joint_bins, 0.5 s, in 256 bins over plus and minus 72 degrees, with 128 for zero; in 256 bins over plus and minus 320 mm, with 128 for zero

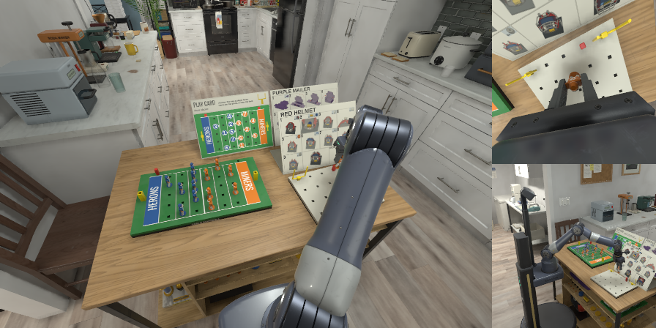R joints 43 54 50 6 68 -40, 532 -412 153, 16 -2 -99, -9 -100 0, 29. Torso joints 476. Base. Head -14 44. Camera 21 131 726, 70 -18 -69, -25 -97 0

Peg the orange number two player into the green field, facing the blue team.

105 111 153 120 119 189 0 128 128 128 128 128 128
